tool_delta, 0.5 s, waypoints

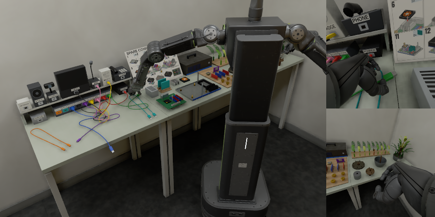R 774 673 1673, -49 87 10, 20 0 98, 8, tips 15 25 91, 15 55 92, 5 36 62, -8 34 56, -18 33 50. L -230 915 1631, 23 90 37, 85 0 -53, 15, tips 14 -21 91, 14 -59 91, 5 -36 62, -8 -34 56, -18 -33 50. Base. Camera 935, -3 54 84, 100 5 0

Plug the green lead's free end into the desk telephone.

R500500500500500500500 L501500522502503495501t500500499i500500500m500500499r500500500l500500499 B500500500
